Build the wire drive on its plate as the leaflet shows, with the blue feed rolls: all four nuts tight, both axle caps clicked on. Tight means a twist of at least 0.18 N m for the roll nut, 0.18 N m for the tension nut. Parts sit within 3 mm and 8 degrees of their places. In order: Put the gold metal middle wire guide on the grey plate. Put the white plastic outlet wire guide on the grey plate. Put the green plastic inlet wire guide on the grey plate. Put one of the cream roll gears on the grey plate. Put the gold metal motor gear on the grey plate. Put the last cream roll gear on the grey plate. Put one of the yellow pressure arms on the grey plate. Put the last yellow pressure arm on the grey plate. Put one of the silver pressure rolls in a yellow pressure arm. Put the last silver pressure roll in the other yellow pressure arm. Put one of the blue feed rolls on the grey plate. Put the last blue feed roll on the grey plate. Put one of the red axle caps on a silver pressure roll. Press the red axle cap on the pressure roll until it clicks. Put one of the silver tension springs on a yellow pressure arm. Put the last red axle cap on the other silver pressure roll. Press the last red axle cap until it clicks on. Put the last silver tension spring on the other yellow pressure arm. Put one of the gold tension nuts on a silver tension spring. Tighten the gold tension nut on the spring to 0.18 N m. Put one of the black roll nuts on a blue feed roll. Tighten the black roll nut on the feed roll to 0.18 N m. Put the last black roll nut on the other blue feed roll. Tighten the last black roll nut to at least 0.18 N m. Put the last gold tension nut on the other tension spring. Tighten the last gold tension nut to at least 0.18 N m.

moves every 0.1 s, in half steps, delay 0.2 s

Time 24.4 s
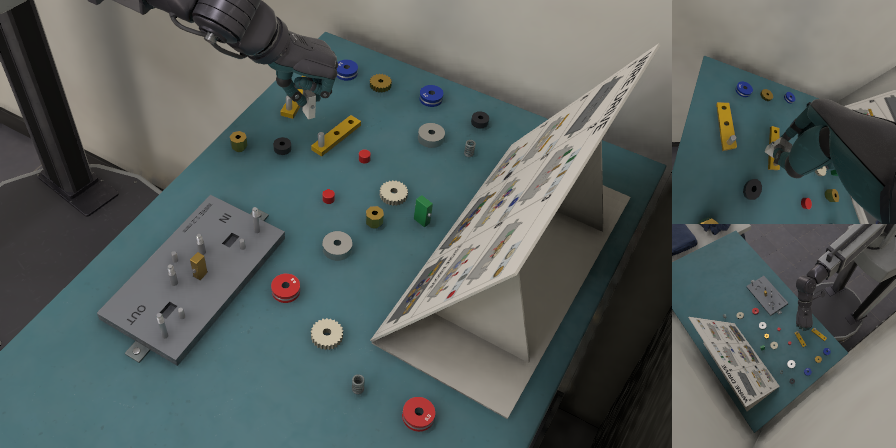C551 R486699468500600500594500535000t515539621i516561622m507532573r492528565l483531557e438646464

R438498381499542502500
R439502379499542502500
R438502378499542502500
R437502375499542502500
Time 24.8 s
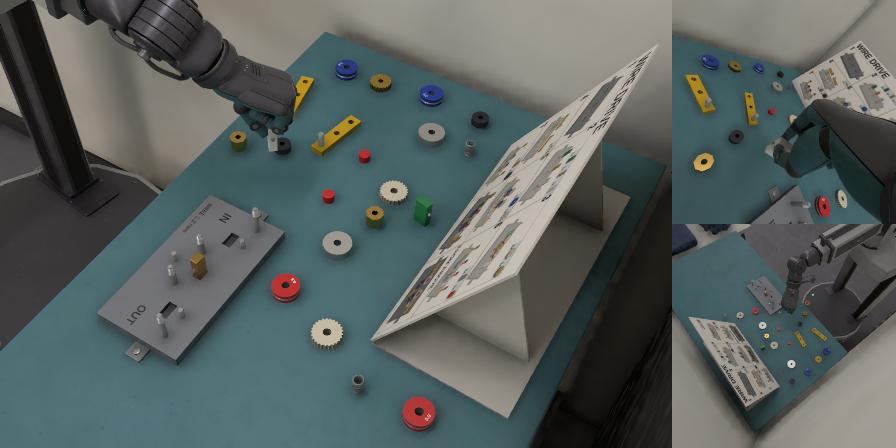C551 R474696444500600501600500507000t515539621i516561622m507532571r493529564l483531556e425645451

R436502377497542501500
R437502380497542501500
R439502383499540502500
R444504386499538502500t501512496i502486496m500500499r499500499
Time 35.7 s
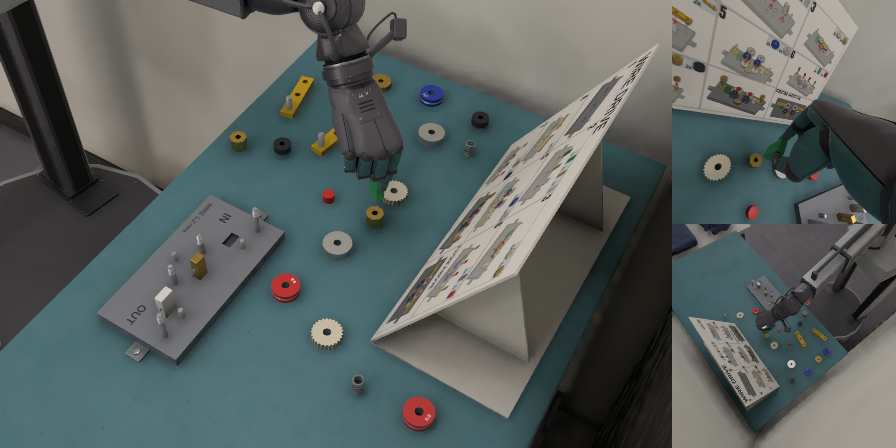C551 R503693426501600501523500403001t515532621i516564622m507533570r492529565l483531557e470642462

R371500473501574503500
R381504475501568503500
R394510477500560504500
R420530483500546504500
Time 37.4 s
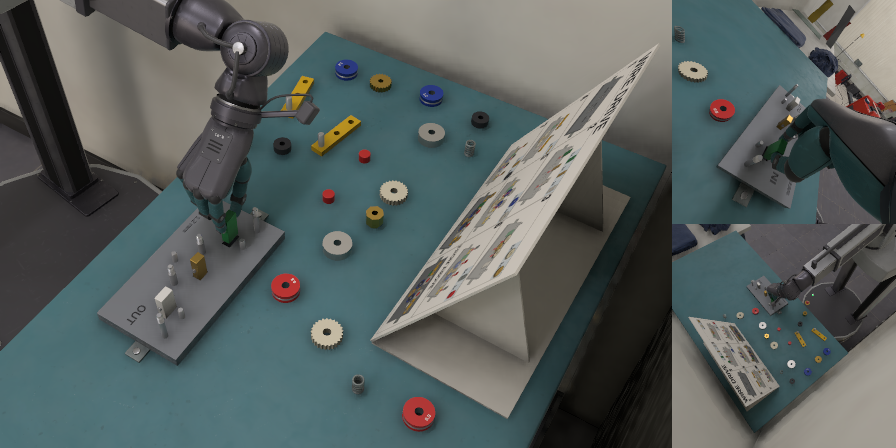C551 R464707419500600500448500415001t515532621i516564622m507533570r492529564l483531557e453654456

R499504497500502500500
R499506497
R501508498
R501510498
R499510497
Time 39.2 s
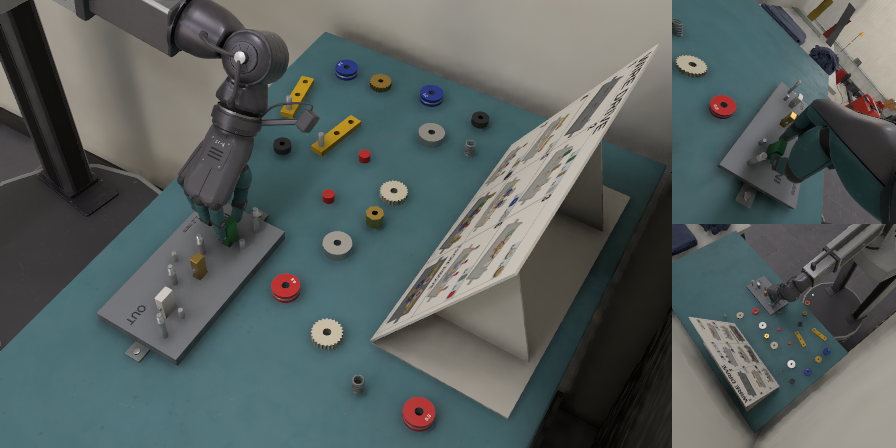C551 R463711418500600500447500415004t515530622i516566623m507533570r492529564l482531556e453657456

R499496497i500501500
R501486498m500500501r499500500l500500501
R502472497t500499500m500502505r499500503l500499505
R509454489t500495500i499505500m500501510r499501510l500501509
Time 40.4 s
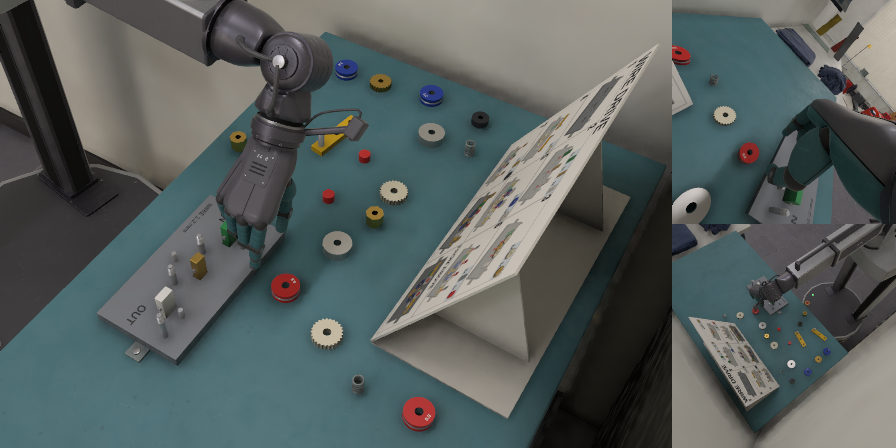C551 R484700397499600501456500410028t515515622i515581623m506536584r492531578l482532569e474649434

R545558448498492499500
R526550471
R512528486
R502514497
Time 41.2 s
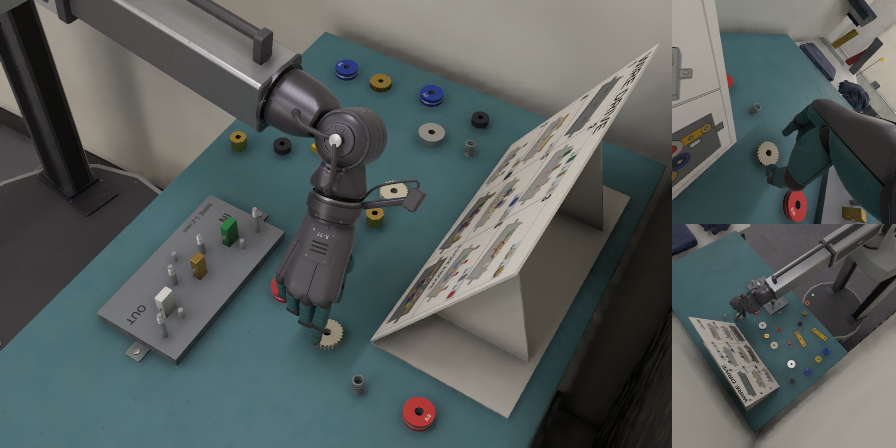C551 R497711382500600500462500407028t515515622i515581623m506536587r492531578l482533570e483658423

R499512497
R499524497
R499536497
R498540499i500497500
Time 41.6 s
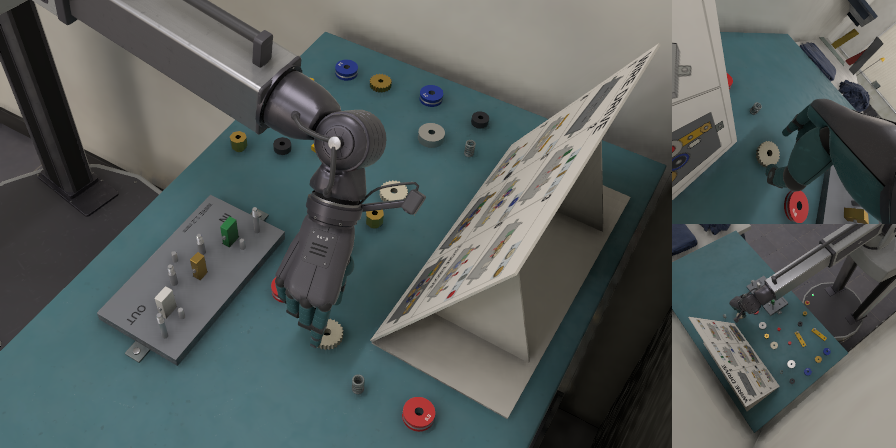C551 R497714382500600500462500407028t515515622i515581623m506536587r492531578l482533570e483660423

R498532499t500504500i500494500
R501518498t500507500i500491500
Rt500510500i500489500
Ri500489499
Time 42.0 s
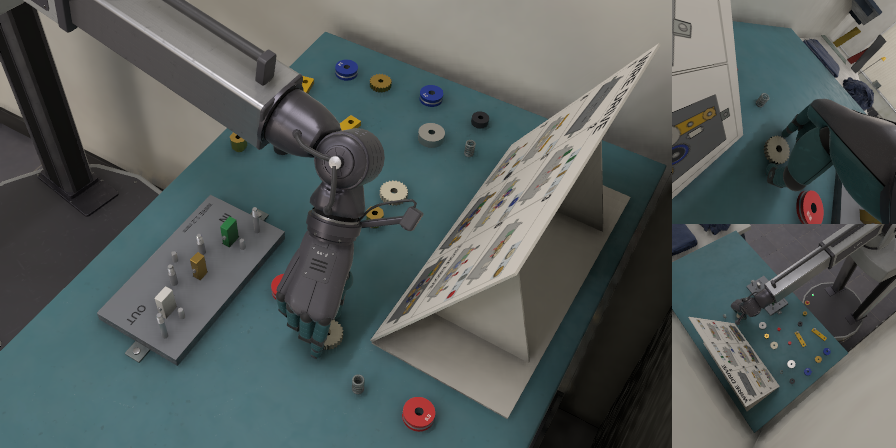C551 R497719382500600500462500407023t514517622i515574623m506536587r492531578l482533570e484666423

Rt501509500i500495500
Rt501500500i501496500
Rt501507498i501490499m500499497r500499497l501499498
Rt502514496i503482496m500498496r500499496l501499496
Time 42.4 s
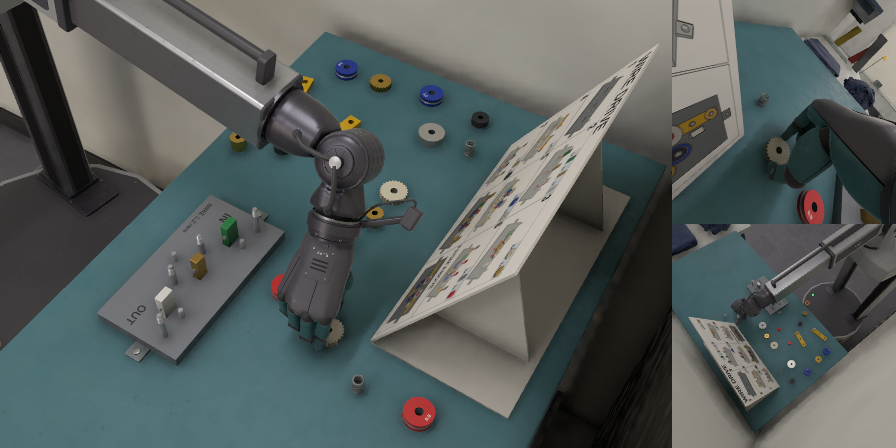C551 R497719382500600500462500407019t515519622i515569623m506536587r492531578l482533570e484666423

Rt502517496i503482496m500498496l502499496
Rt502521495i503481496m500498496r500499496l502499496
Rt502520496m500498496r500499496l502499496
R498502499m500499496r500499496l501499496
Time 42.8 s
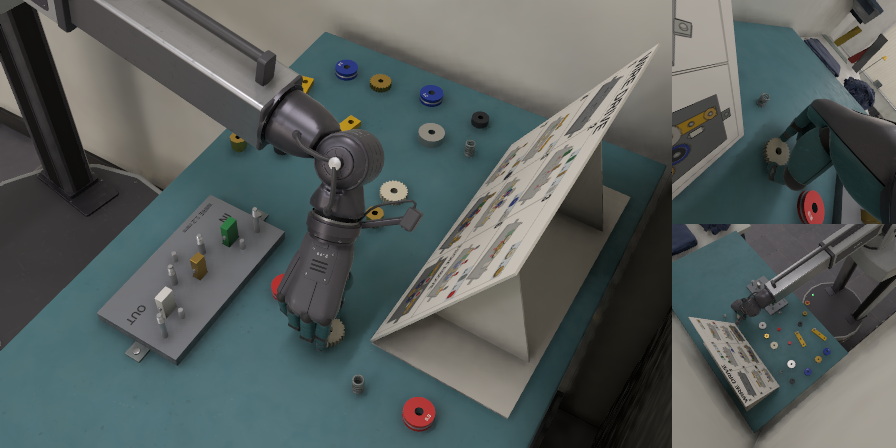C551 R497719382500600500462500407017t515518622i516566623m506534582r492530575l483531566e484666423

R498500499m500499496r500499496l501499496
Rm500499496r500499496l500500497
R500498500i502483496m500499496r500499496l500500497
R496492503m501499496r500499496
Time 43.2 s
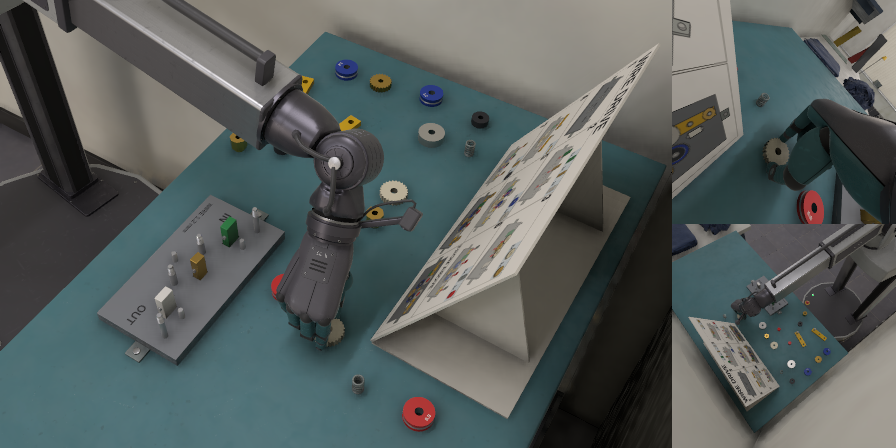C551 R497719382500600500462500407016t515518622i516565623m506533577r492529570l484530560e483666423

R488478505500502500500t502521495m501499496r500499496l500500498
R469450519
R445426536500504500500i502484496m500500497r500500497l500501499
R421428554500504500500
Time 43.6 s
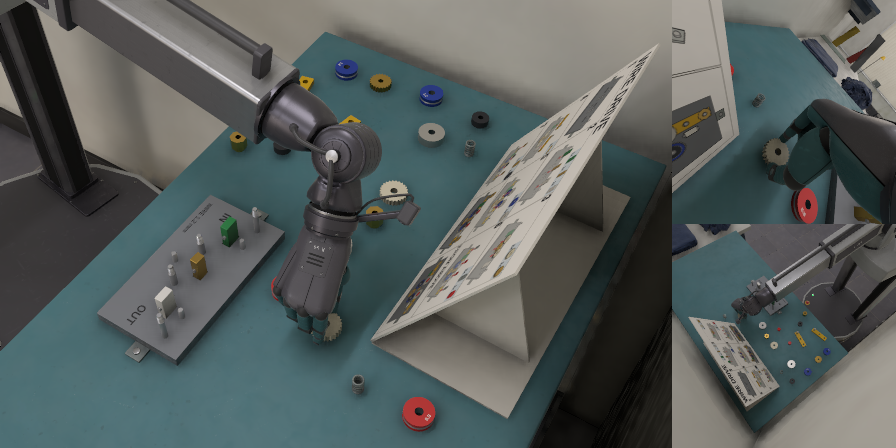C551 R494714384500600500461500408016t515517622i516565623m507532573r492528567l483530558e481661425

R405444564500504500500
R396468570502506501500
R394486571502506501500m500501499r499501498l501500500
R401498566502506501500
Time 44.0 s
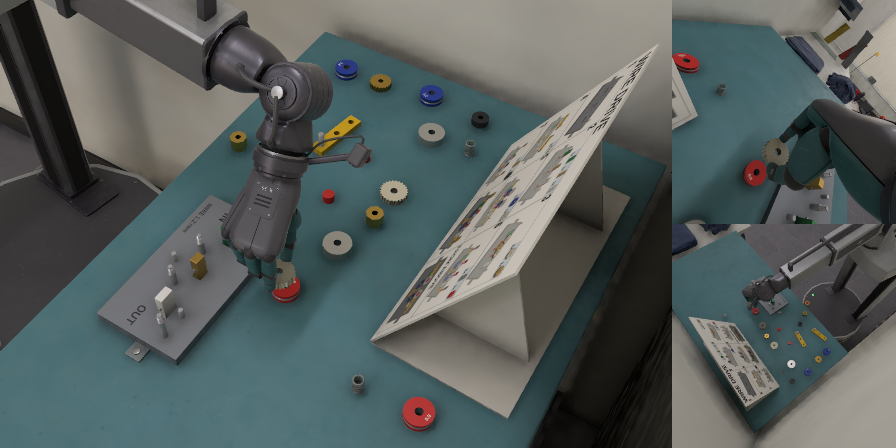C551 R473702399501600500458500409016t515517622i516565623m507532571r492528565l483531557e463650438

R413502557502506501500
R434504543
R453508531501502503500
R474512518501502503500
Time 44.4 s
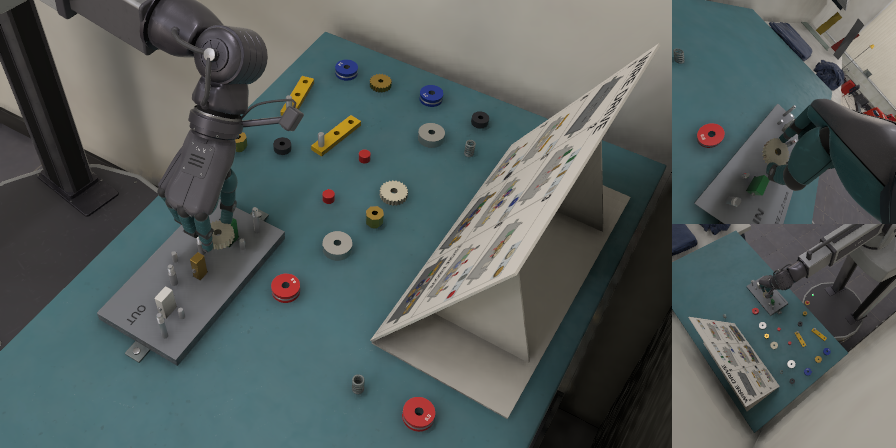C551 R456702410501600500455500411016t515517622i516565623m507533570r492529565l483531557e445650450

R489516508
R497512501
hold
R499502497
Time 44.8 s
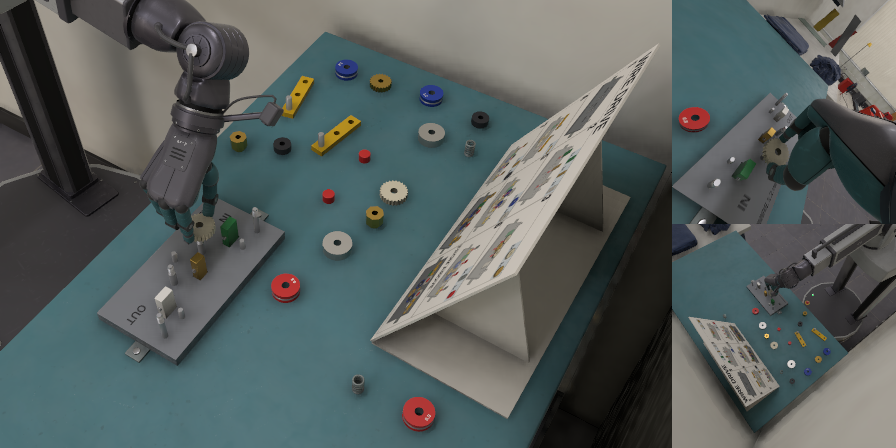C551 R454705412500600500455500411016t515517622i516565623m507533570r492529565l483531557e443652452

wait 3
R499500497
R498502495
R497506494
R497510496
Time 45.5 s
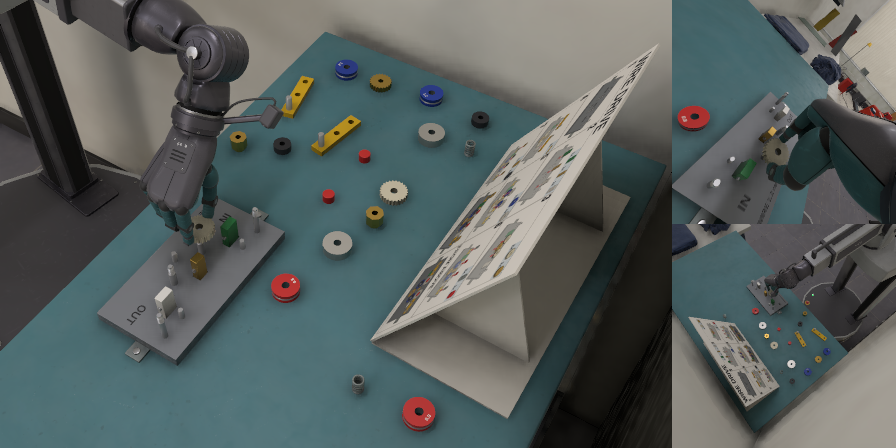C551 R454705412500600500455500411016t515517622i516565623m507533570r492529565l483531557e442652452

R499512497
R501512498
R501510498
R498510499
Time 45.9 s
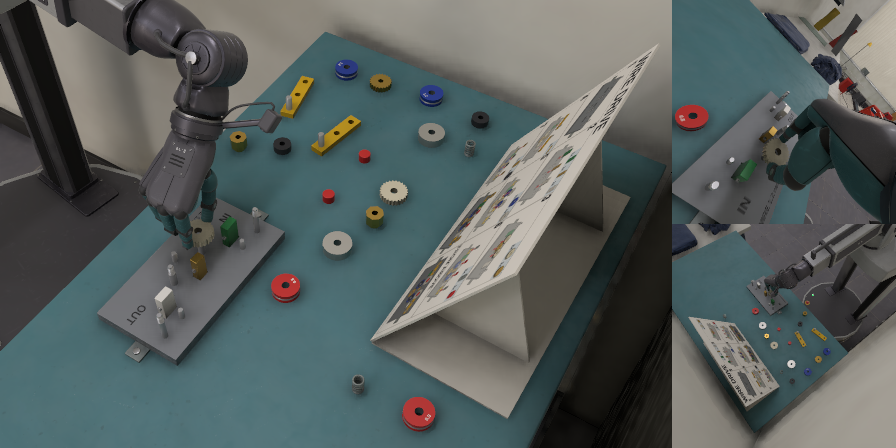C551 R453707411500600500455500411016t515517622i516565623m507533570r492529565l483531557e442654451

R498512499
R501512498
R501510498
R499510497
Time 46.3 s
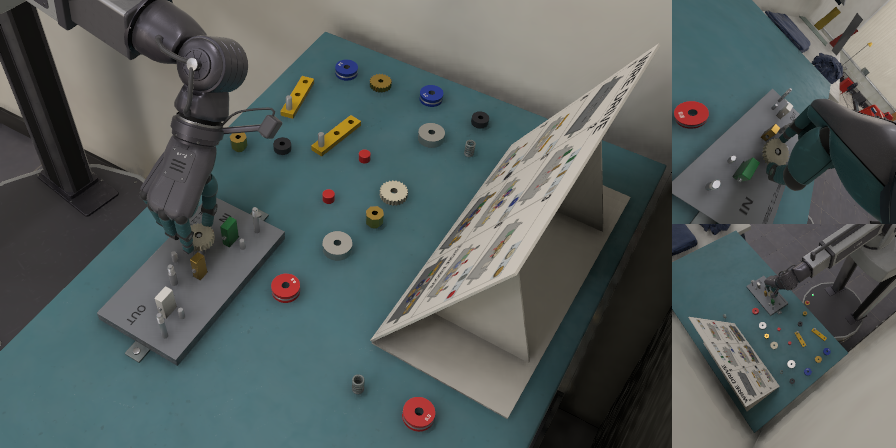C551 R453709411500600500455500411016t515517622i516565623m507533570r492529565l483531557e442656452

R499512497
R501512498
R500512500
R500510500t503521495i501485496r500500498
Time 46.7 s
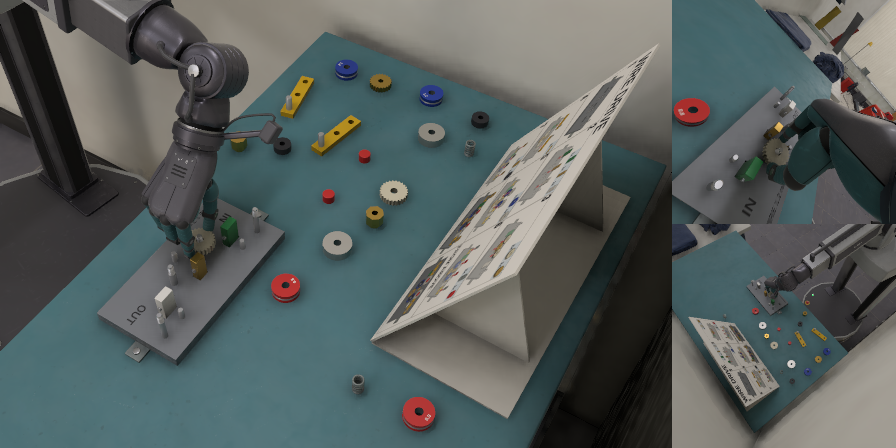C551 R453712411500600500455500411016t515517622i516565623m507533570r492529565l483531557e442658451

R499510497
R499510497
R501512498
R501512498
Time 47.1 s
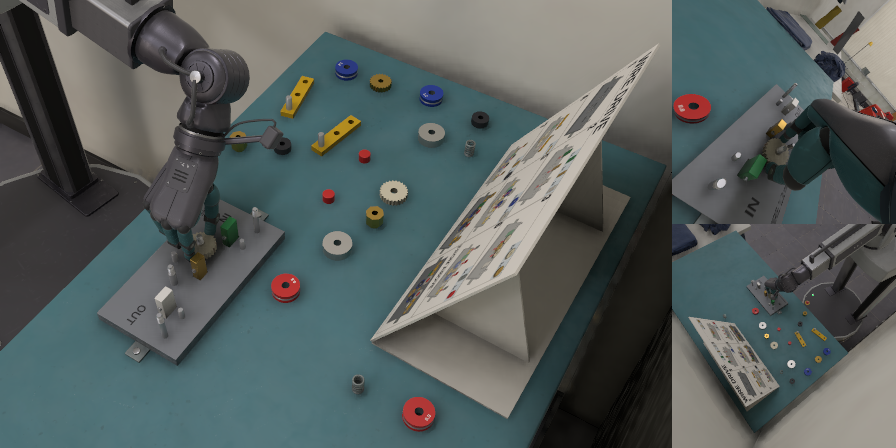C551 R453714411500600500455500411016t516517622i515565623m507533570r492528564l483531556e442660451

R501508498
R498504499
R499500497
hold
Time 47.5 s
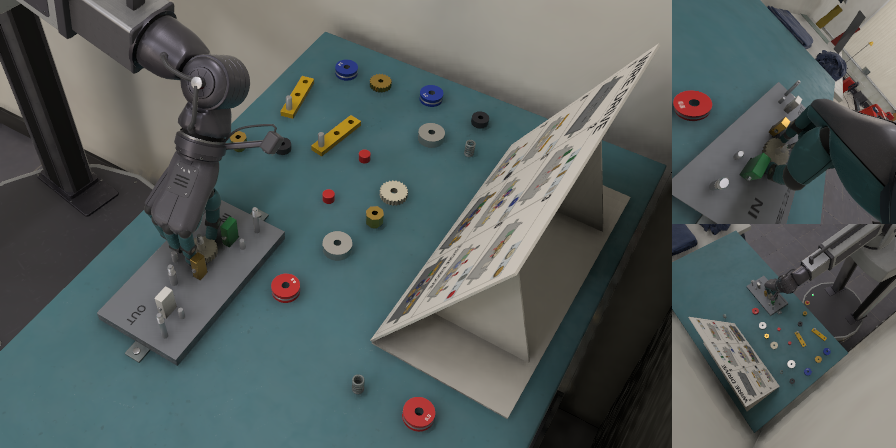C551 R453715411500600500455500411016t517517622i515565623m507533570r492528564l483531556e442661451

R501500498t500521495
hold
hold
hold
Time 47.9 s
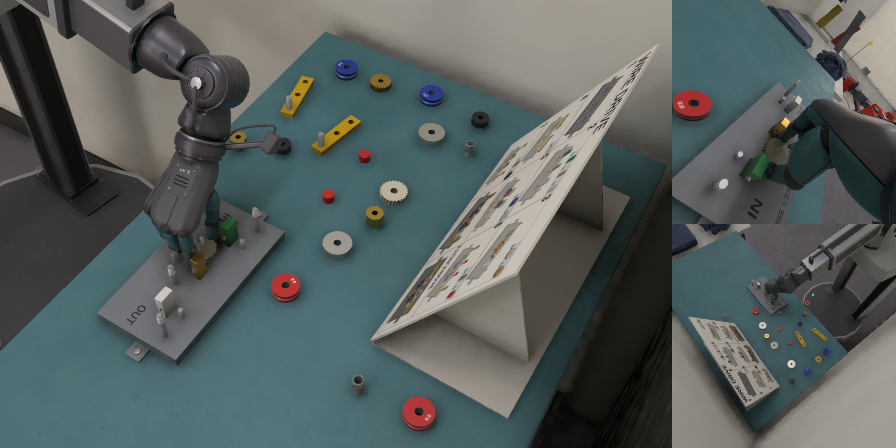C551 R453715411500600500455500411016t517517622i515565623m507533570r492528564l483531556e442661451

Rt500512498i501491499r500500499
R498498499t500501500i500499500r500500499l500500501
Rt500499500i500501500r499500500l499500500
Rr499500500l501500500
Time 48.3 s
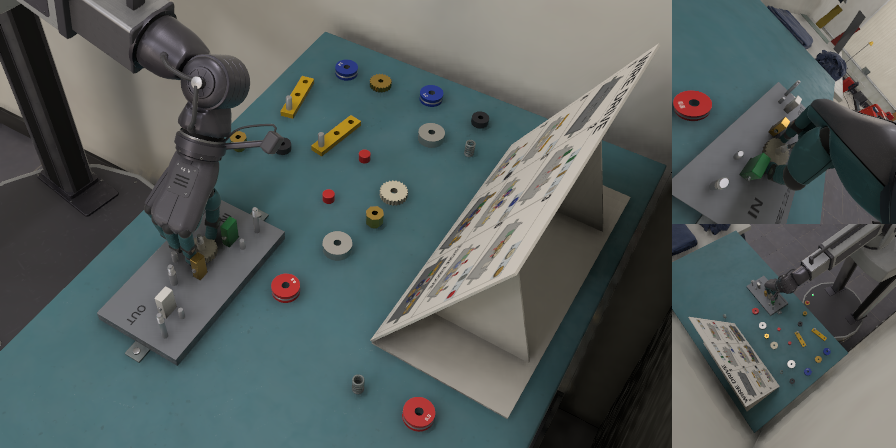C551 R453715411500600500455500411017t516517622i515565623m507533570r492528564l483531556e442661451

R501500498t500499500i500501500r500500499l501500500
R501498498r501500500l501500500
R501488498t500496499i500504500
R500474500t500499500i500504500m500500503r500500503l500500502
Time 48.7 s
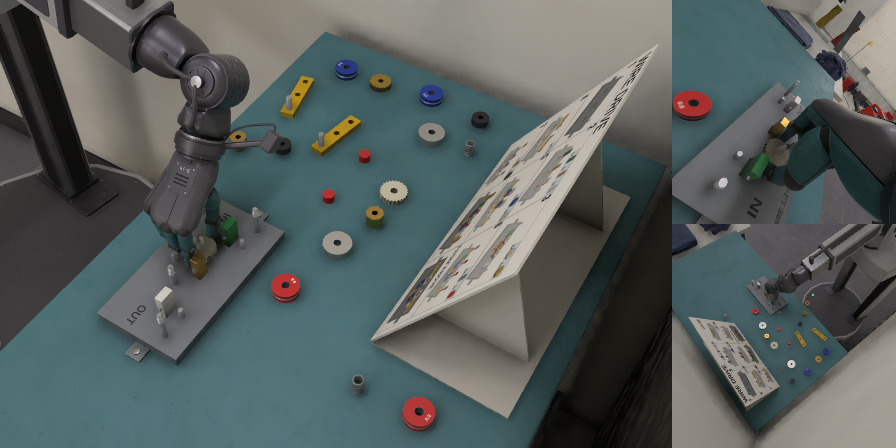C551 R453715411500600500455500411020t516515622i515567623m507533570r492528564l483531556e442660451

R506450506500496500500t500497500i500508500r499501505l500501504
R514432517500488500500t499499500i500509500m500500507r499501506l500500505
R529440539500474500500t499500500m499501505r499500505l500501509
R544460561500462500500t499502500m499502510r499502507l500500505
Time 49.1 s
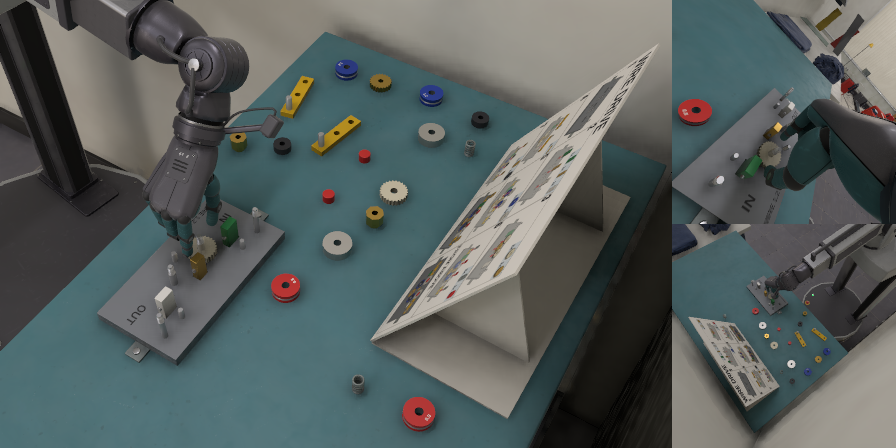C551 R455703414500600500460500408027t516512622i515576623m507533575r492529570l483531560e442652453

R560482582500448500500t500503500r500502506l500500506
R571494599500436500500t500503500m500502507r500502505l500500505
R577500608500430500500t500503500
R580500611501430498500m500501503
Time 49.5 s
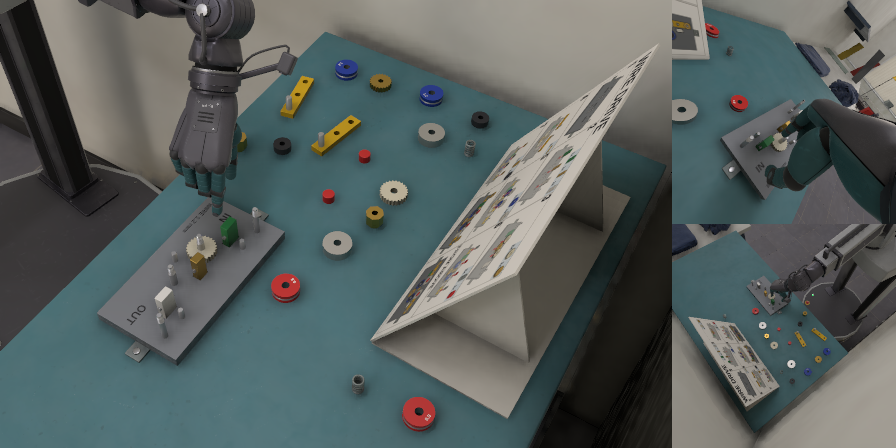C551 R468700433499600499499499400027t515515622i515578623m506535584r492531577l483531568e443648469

R578500610503430499500m500501502l500501502
R576502607503430499500
R577502605504432497500
R577500605504432497500l500501501
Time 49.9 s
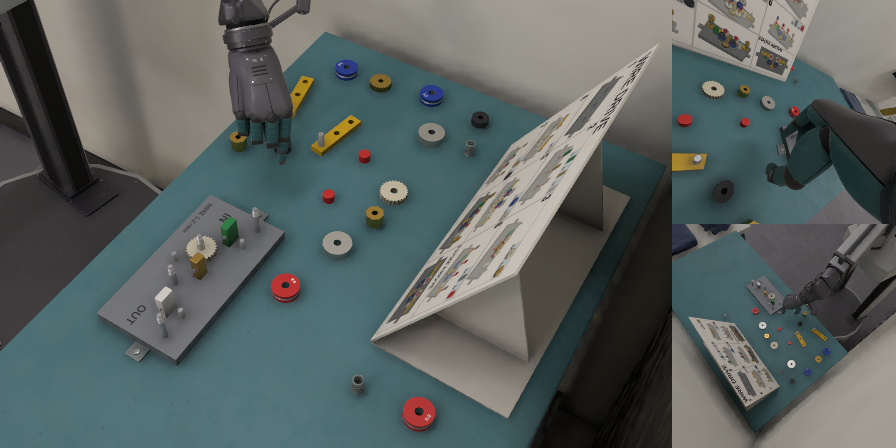C551 R483700453499600499542500409026t515516622i515578623m507536586r491531578l482532569e445648484

R577500608502430497500
R579500608502430497500
R578500610503430499500
R577502608503430499500l500500501
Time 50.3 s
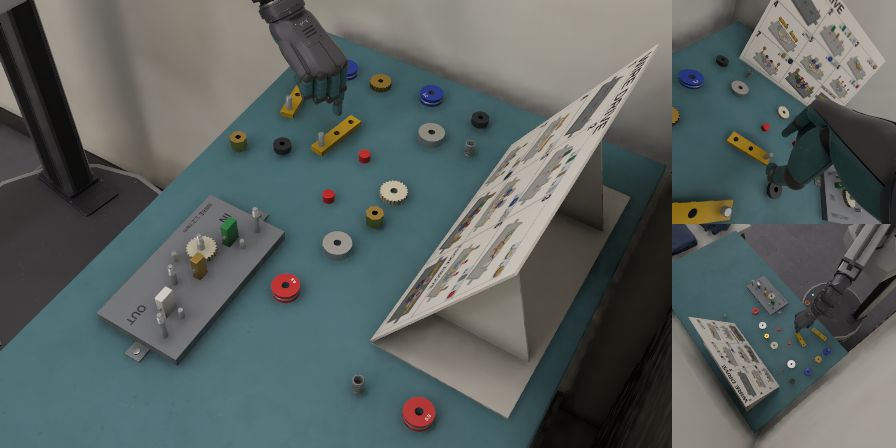C551 R501700479499600499584500445026t515517622i515578623m507536586r491531578l482532570e450648495

R570508596504438497500
R560518582504446497500
R545538562503458499500
R534552542503470499500
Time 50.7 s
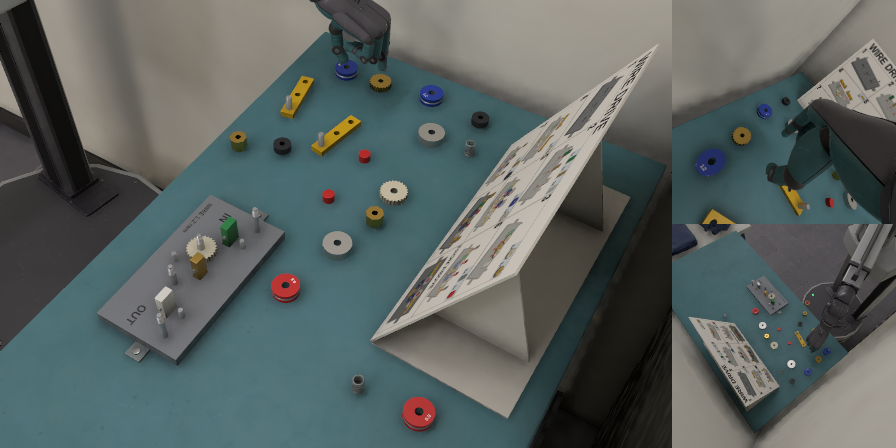C551 R513702497499600499598500481026t515517622i515578623m507536586r491531578l482532570e461649502

R520544522503482499500
R510526510
R503514502
hold
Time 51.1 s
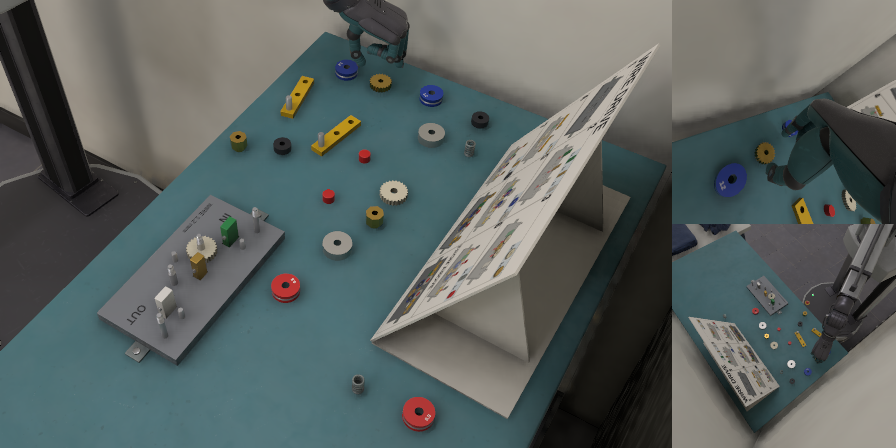C551 R518710503499600499600501496026t515517622i515578623m507536586r491531578l482532570e466656503

hold
R499500497
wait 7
R499502497
R501510498
R500522500
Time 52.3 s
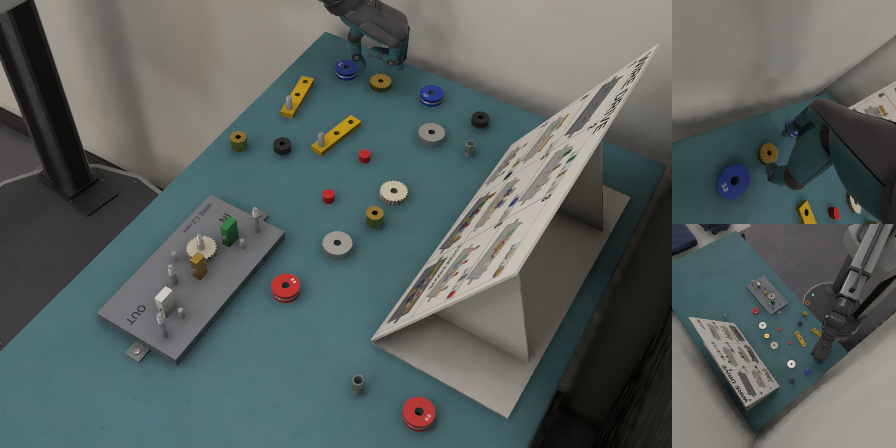C551 R518711503500600500600500496026t515517622i515578623m507536586r491531578l482532570e466657503

R500534500
R499540497i500505500
R499532497t500504500i500501500
R499518497t500507500i500497500
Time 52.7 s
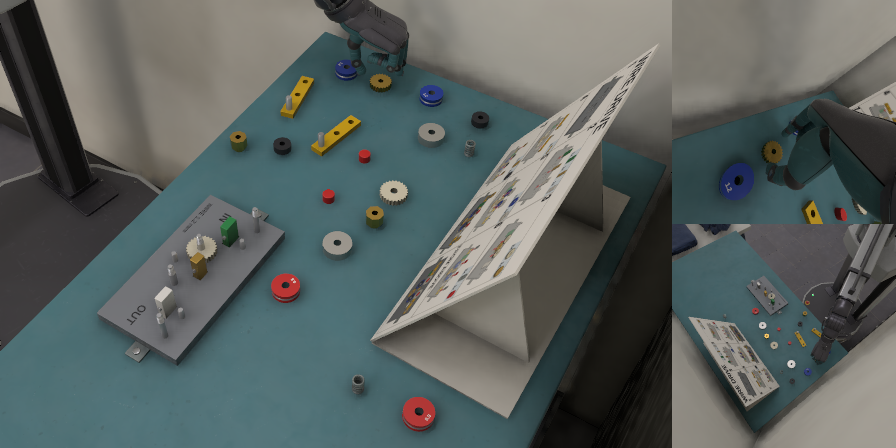C551 R519716504500600500600500496026t515517622i515579623m507536586r491531578l482532570e466662503

R501506498t500510500i500492500
Rt500510500
Rt500510500i500494500
Rt500510500i500493500
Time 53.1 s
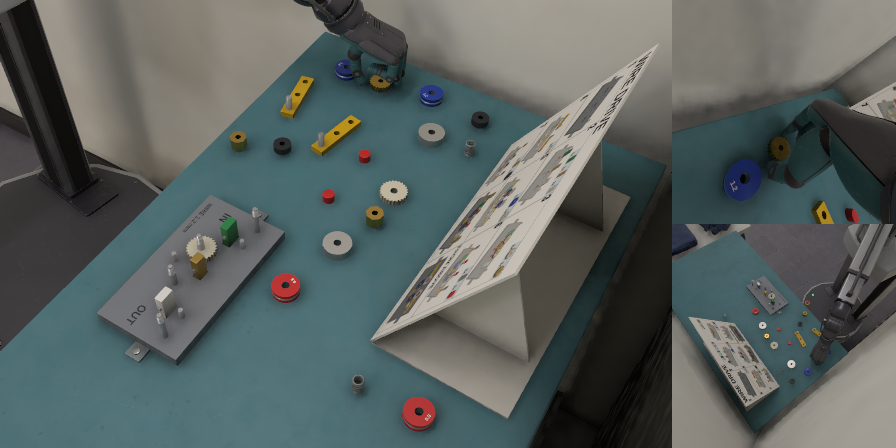C551 R518719504499600500600501496018t515522622i515574623m507536587r491531578l482532570e467664503

Ri500492499
Rt500501499i500495500
Rt501508497i501490499m500499499r500500498l500500499
Rt501515494i502483497m500498496r500499496l501499497
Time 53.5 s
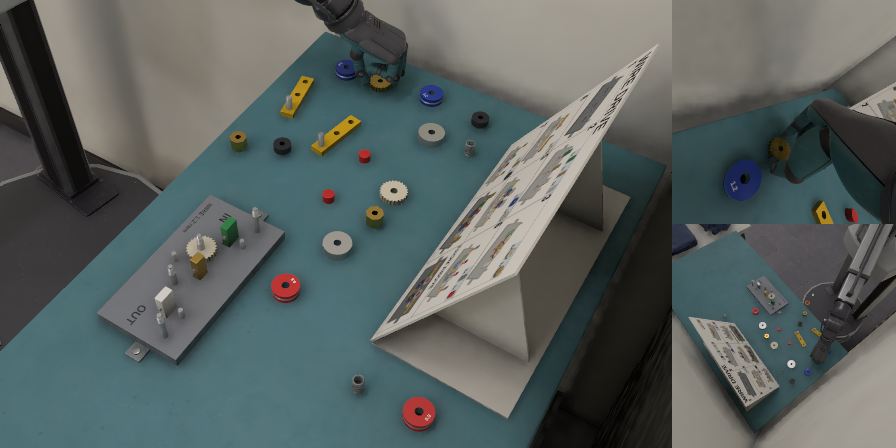C551 R518719504499600500600501496013t515525623i515571623m507536587r491531578l482532570e467664503

Rt502521493i503479496l502499496
R499502497i503481496m500498496r500499496l502499496
R499498497t502520494m500498496r500499496l502500496
Rm500498496r500499496l501499496
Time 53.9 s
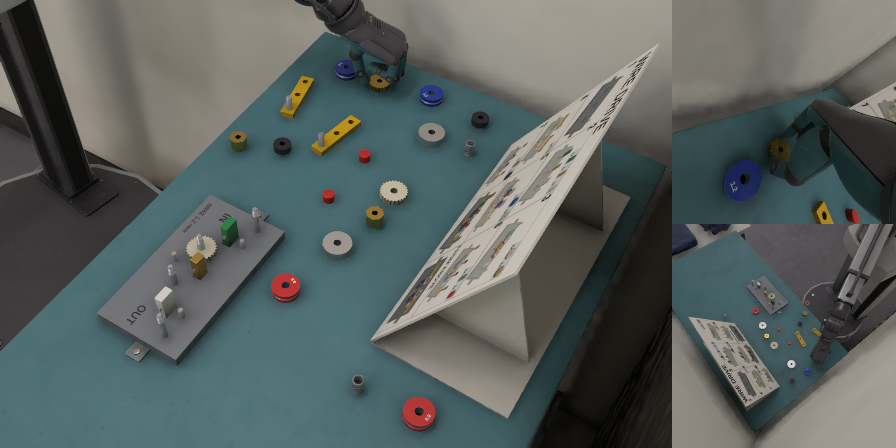C551 R518719504499600500600501496011t515525622i515568623m507535583r492531575l483531567e467664503

R499496497501502498500t502521494i502481496m500499496r500499496l501499496
R497488494501504498500t502520494m500499496r500499496l501499496
R492474486500506500500m500499496r500499496
R476450468500516500500m500499496r500499496l500500498
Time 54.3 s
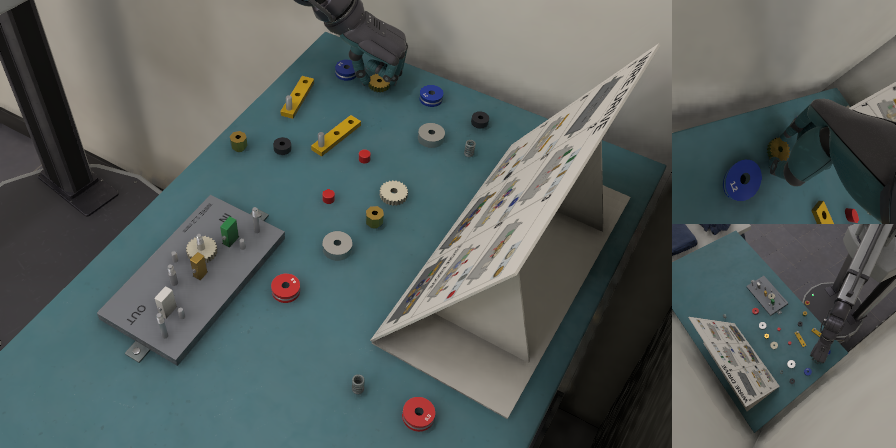C551 R518718503500600500600500494010t515525622i515568623m507533578r492529571l484530561e466663503

R460428448500528500500m500499496r500499496l500501498
R442428424500542500500
R428444404499552502500m500500497r500500496l500501499
R421468392499558502500
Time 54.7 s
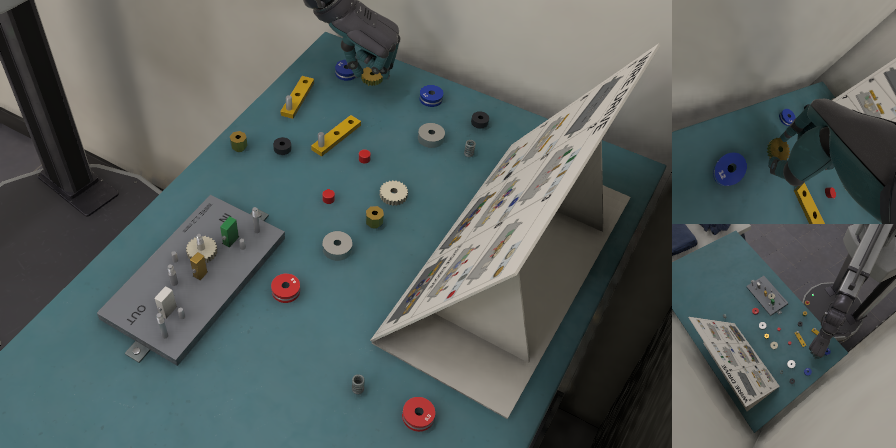C551 R510706494500600500597500476009t515525622i515568623m507532574r492528567l484530558e458653500

R418486388499560502500
R420498389499560502500t501519494m500501498r500500497
R423502388499560502500
R428502384499560502500
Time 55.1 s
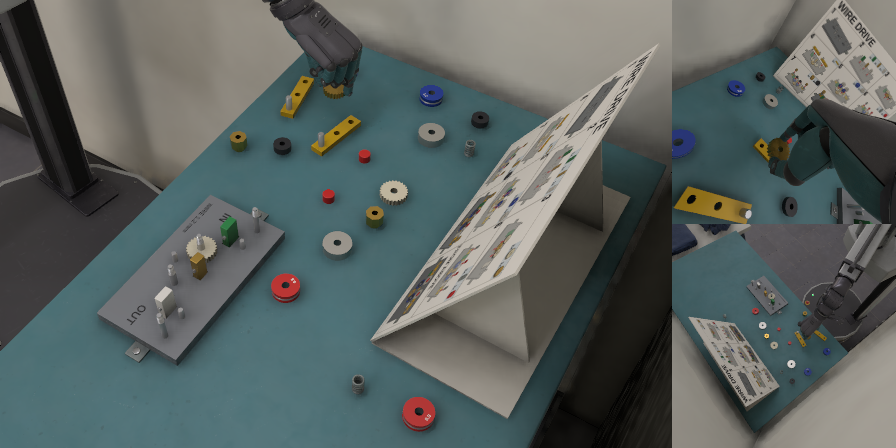C551 R496702474500600501582500442010t515525622i515568623m507532572r492528565l483531557e445649491

R429500382497562501500
R424500382497562501500
R419500386499562502500
R414500392498560503500
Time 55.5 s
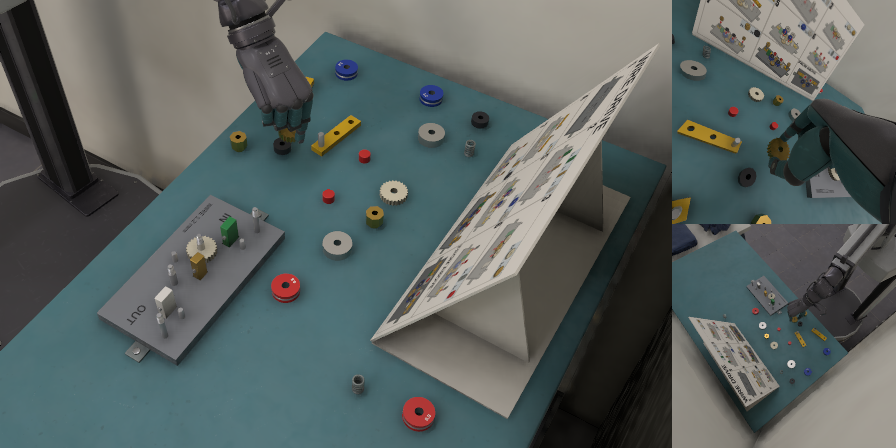C551 R478702447501600501544500410010t515525622i515568623m507533570r492528564l483531557e439649479

R411500397498558503500
R412502400499558502500
R415502402499556502500
R428502412498550503500
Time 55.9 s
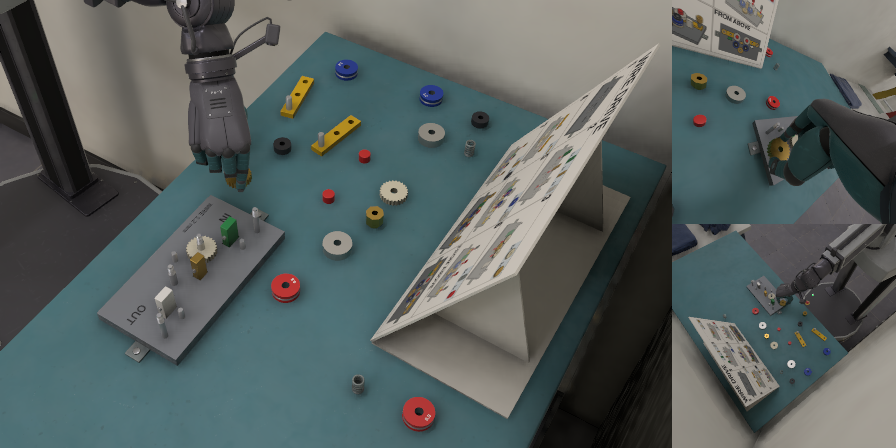C551 R460702426501600501504501400010t515525622i515568623m507533570r492528564l483531557e433649466

R443508427498540503500
R462526449499528502500
R476542468499518502500
R489538482
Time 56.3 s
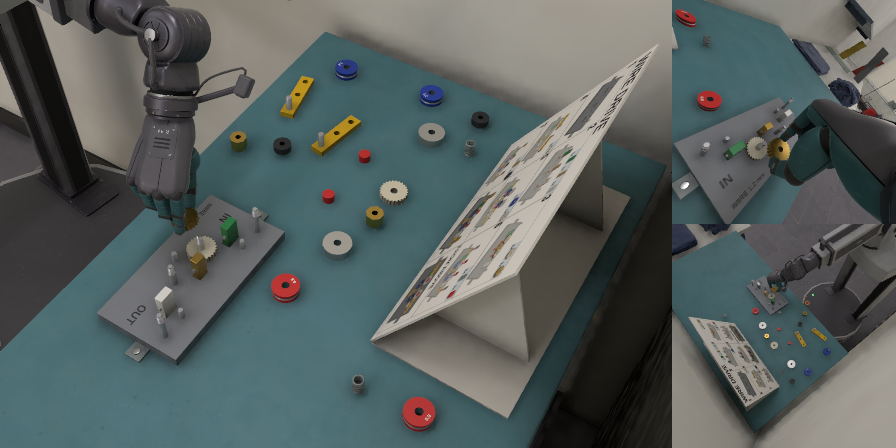C551 R447704411501600501475501403010t515525622i515568623m507533570r492528564l483531557e431651454

R497526494
R499512497
hold
hold
